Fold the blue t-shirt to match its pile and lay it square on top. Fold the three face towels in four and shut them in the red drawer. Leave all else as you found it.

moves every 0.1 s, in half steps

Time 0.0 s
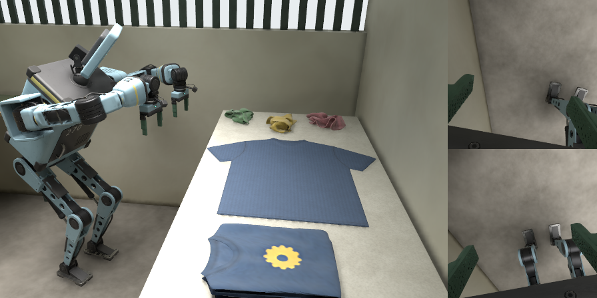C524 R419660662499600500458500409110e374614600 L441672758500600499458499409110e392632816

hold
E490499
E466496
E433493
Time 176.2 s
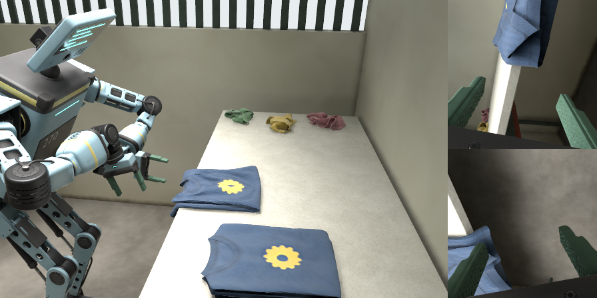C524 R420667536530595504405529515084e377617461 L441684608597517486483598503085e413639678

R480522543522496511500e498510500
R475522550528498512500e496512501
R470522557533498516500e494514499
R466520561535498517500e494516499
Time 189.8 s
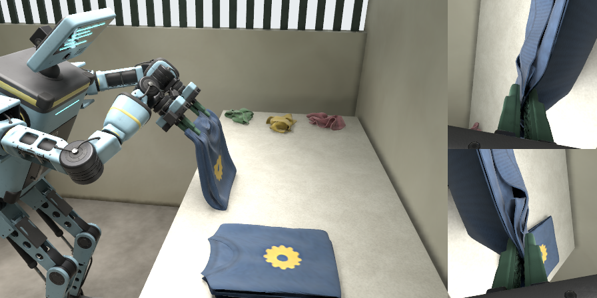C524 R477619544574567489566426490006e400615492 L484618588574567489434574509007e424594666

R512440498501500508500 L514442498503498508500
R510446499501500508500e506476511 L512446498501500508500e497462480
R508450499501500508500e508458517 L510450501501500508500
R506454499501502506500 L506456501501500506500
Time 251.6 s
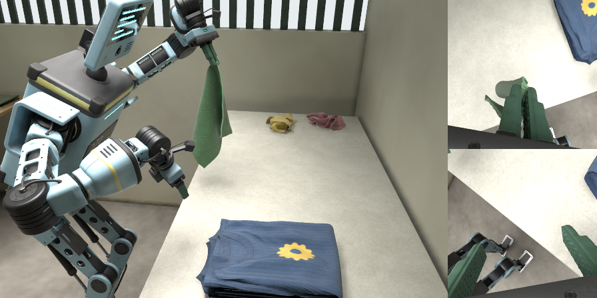C524 R463643506518584551564529429090e392616435 L491568583541587472436505423005e456563660

R522496525522478483500 L500502502510528497500
R522496525524478481500 L498502502510528497500
R522496525524480481500 L498500502507528495500
R524496525523484479500 L500500500505528493500
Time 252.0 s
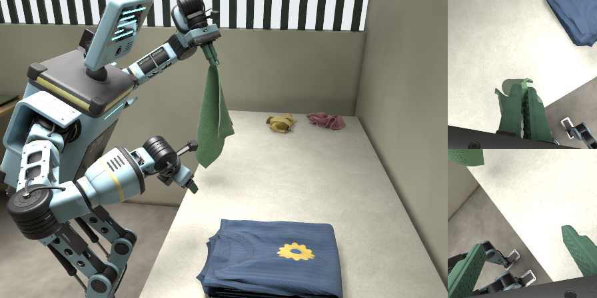C524 R468642511519572567578530446090e392620436 L491568583538587469422512439005e457565661

R524494527523484477500 L502502502505528493500
R522494529523484477500e505518505 L502502502505528493500
R520494530521486479500 L500500500505528493500
R520496528519488479500 L500500500505526493500e499504510
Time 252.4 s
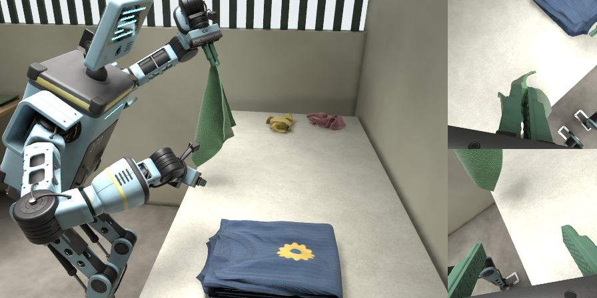C524 R472641517521556580589524460090e394624438 L491568583536586464412519457005e458567662

R518496528519488479500 L500502502503524494500
R518496528520488481500 L500502502503522494500
R516496526518488483500 L500502502503522495500
R515496524516488484500 L500500500503520495500
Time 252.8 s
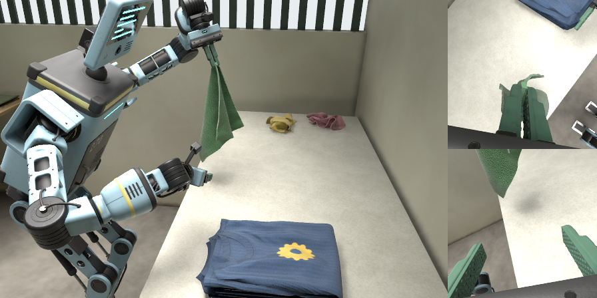C524 R476640522520542588594517470090e397631441 L491569584534585461407524471005e458568664

R513496522514490486500 L500500500503518495500
R511498521514492486500 L498500502503518495500
R511496519512492486500 L498500502503516495500
R511498519513492488500 L500500502504514497500
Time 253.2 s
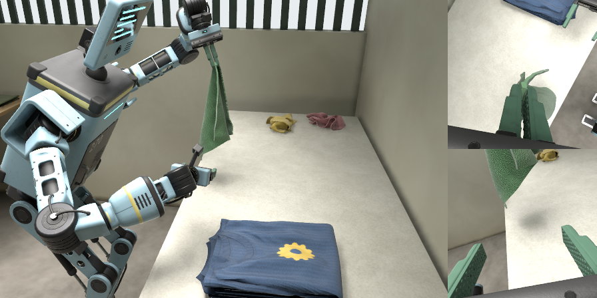C524 R479640528517529594598508480090e400637445 L491569584531585458405528486005e458570664

R510496517511492490500 L500500500504514497500
R510498517511494490500 L500502500502514498500
R508498515511494490500 L500502500502512498500
R508500513509494491500 L500500502502510498500
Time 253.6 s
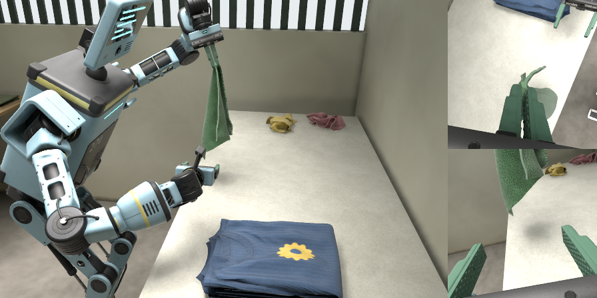C524 R481639531514520597599502485090e403642449 L491569584529585456405530495005e459571664

R505498509 L500500500502508498500
L500500500
hold
hold
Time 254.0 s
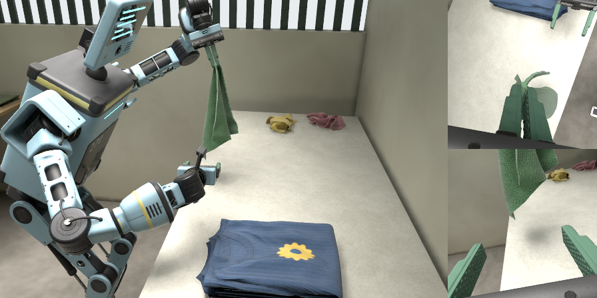C524 R482639532513518598599500487090e404644450 L491569584528585456405531499005e459571664

hold
hold
hold
hold
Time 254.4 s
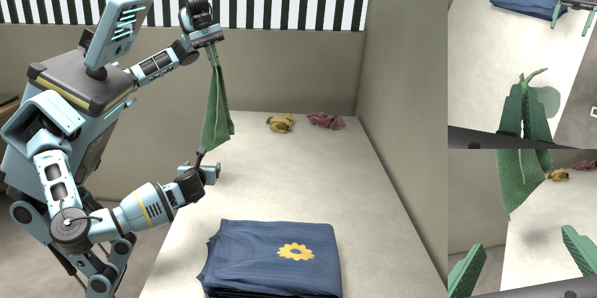C524 R482639532513518598599500487090e404644450 L491569584528585456405531499005e459571664

hold
hold
hold
hold
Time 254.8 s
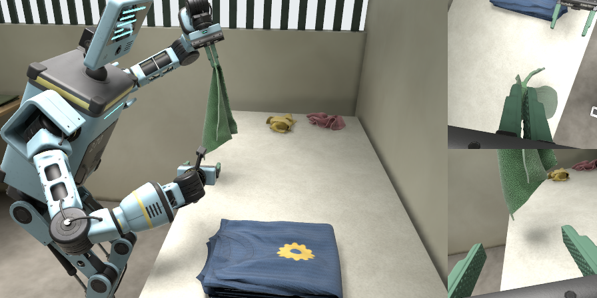C524 R482639532513518598599500487090e404644450 L491569584528585456405531499005e459571664

hold
hold
hold
hold
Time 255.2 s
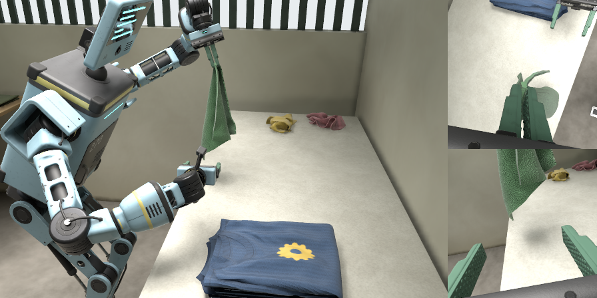C524 R482639532513518598599500487090e404644450 L491569584528585456405531499005e459571664

hold
hold
hold
hold
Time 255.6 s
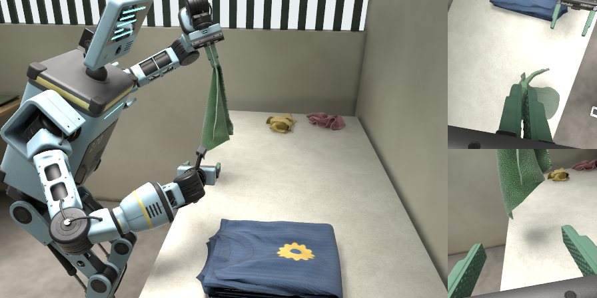C524 R482639532513518598599500487090e404644450 L491569584528585456405531499005e459571664

hold
hold
hold
hold
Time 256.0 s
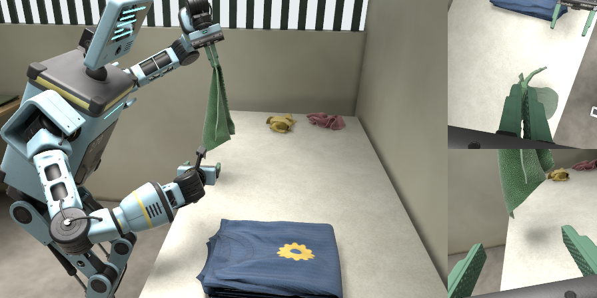C524 R482639532513518598599500487090e404644450 L491569584528585456405531499005e459571664

hold
hold
hold
hold
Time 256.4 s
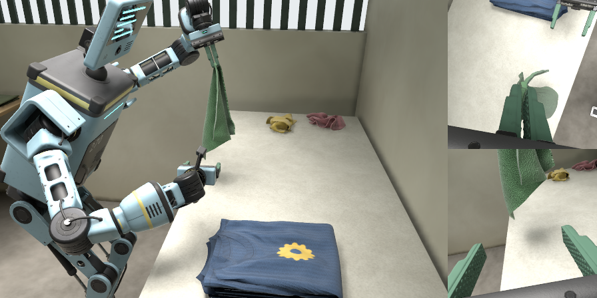C524 R482639532513518598599500487090e404644450 L491569584528585456405531499005e459571664

hold
hold
hold
hold
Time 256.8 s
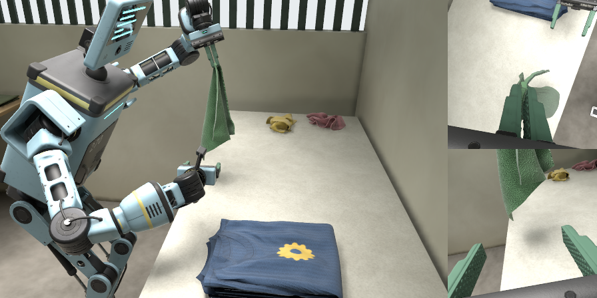C524 R482639532513518598599500487090e404644450 L491569584528585456405531499005e459571664

hold
hold
hold
hold
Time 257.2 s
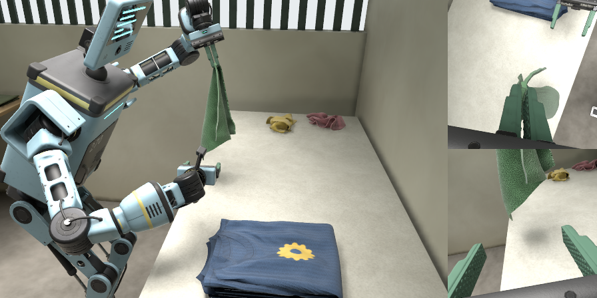C524 R482639532513518598599500487090e404644450 L491569584528585456405531499005e459571664

R502496512500506500460
R504490526500514500460
R507486537498522498460
R508482545496528499462
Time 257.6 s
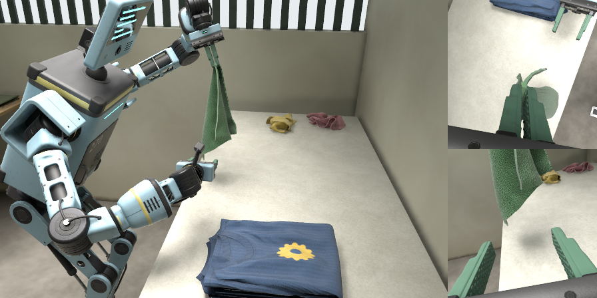C524 R483637537523518596597500477060e404643450 L491569584528585456405531499005e459571664

R509478553496534501500e506466483
R512476557496536501500e519444479
R509478547498530498500e524442485
R505482536498522498500
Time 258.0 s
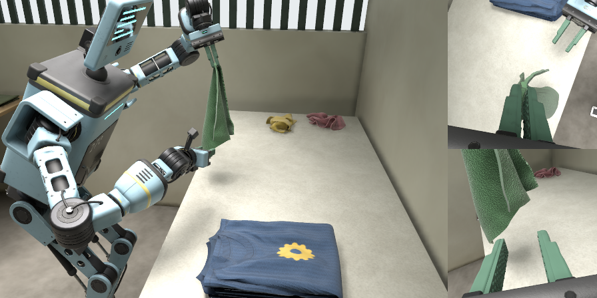C524 R485633548543521588590499457036e407634446 L491569584528585456405531499005e459571664

R502486532498518498500
R503486534498518500500
R505484540498522500500e526552541
R510482541498528498500e531578562
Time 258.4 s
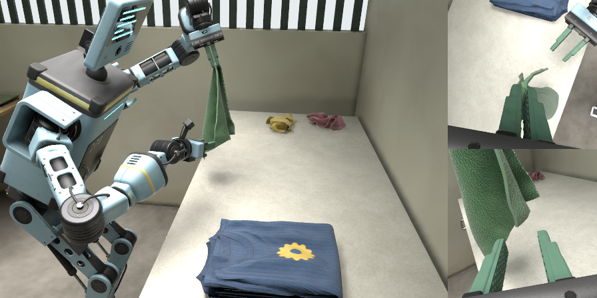C524 R485629557556522580582497443036e412636451 L491569584528585456405531499005e459571664

R511482535500526498500e531566562
R507486525500522500500
R504492514
R501496504500504500500
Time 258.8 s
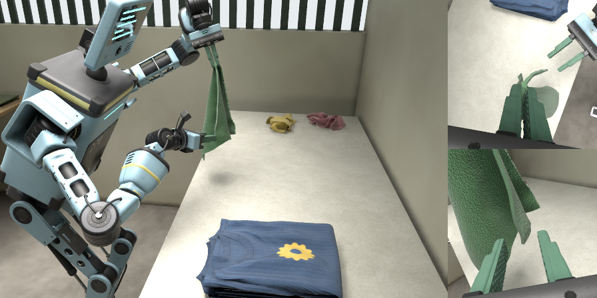C524 R487626562568522570573497431036e418646461 L491569584528585456405531499005e459571664

hold
hold
hold
hold
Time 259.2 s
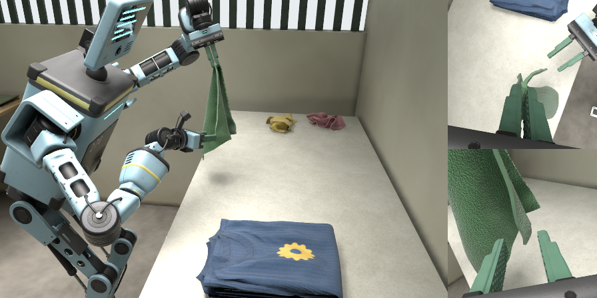C524 R487626562568522570572496431036e418646461 L491569584528585456405531499005e459571664

hold
hold
R498500502
hold
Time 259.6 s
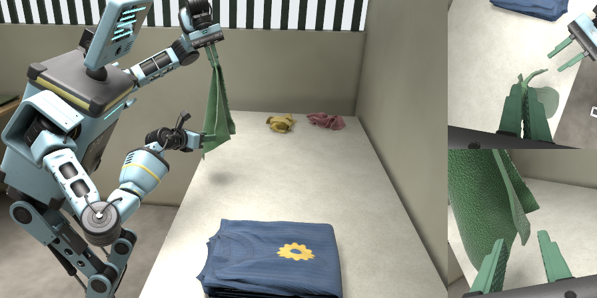C524 R487626562568522570572496431036e418646461 L491569584528585456405531499005e459571664

hold
hold
hold
R507502505
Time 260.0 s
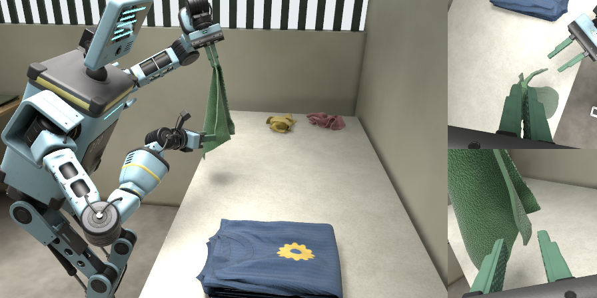C524 R487626563568522570572496431036e418646461 L491569584528585456405531499005e459571664

R514504514
R519506522
R524506525
R528506530
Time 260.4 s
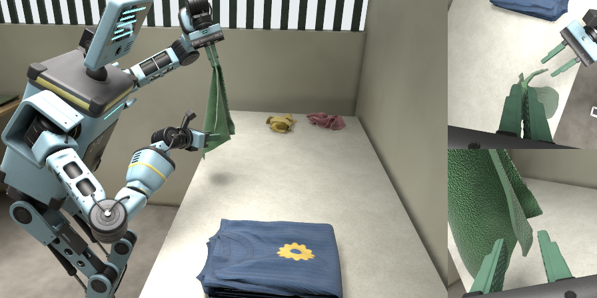C524 R491627568568522570572496431036e421647466 L491569584528585456405531499005e459571664

R531508532
R528508530
R526508527
R521506521
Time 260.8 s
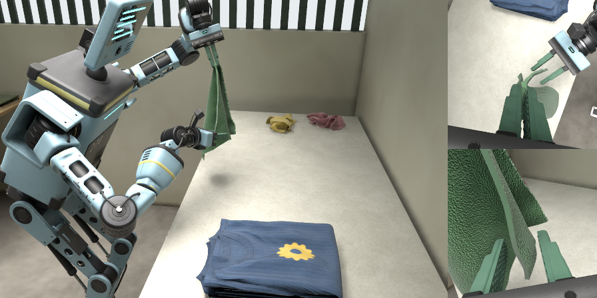C524 R497629574568522570572496431036e426648473 L491569584528585456405531499005e459571664

R514504516
R507500509
hold
R500500500
hold
R500500500500500500464
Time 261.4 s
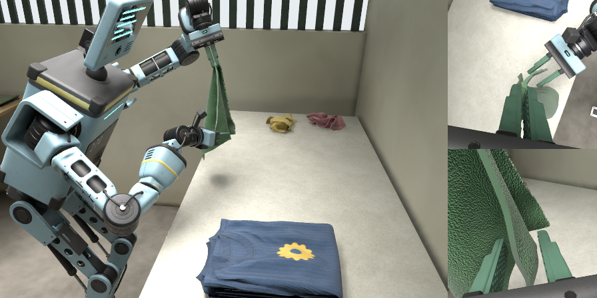C524 R499629576568522570572496431036e428649475 L491569584528585456405531499005e459571664

hold
hold
hold
hold
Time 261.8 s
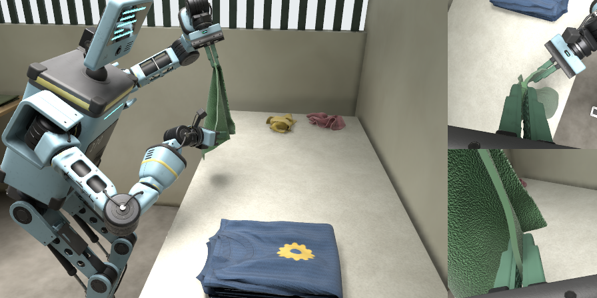C524 R499629576568522570572496431004e428649475 L491569584528585456405531499005e459571664

hold
hold
hold
hold
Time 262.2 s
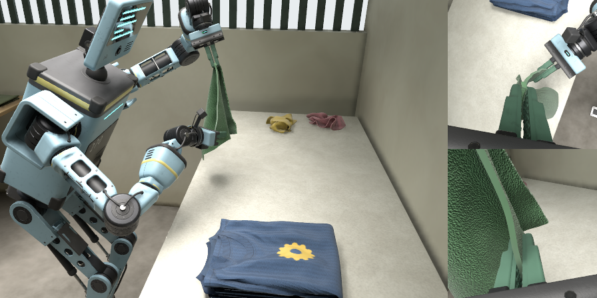C524 R499629576568522570572496431003e428649475 L491569584528585456405531499005e459571664

hold
hold
hold
hold
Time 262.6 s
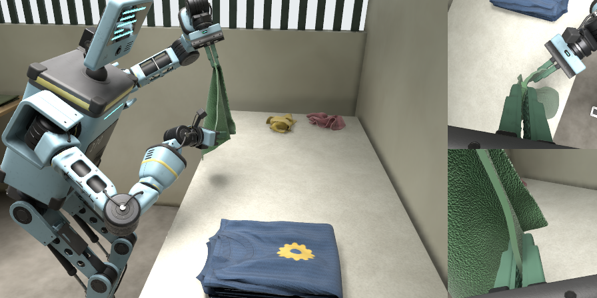C524 R499629576568522570572496431003e428649475 L491569584528585456405531499005e459571664

hold
hold
hold
hold
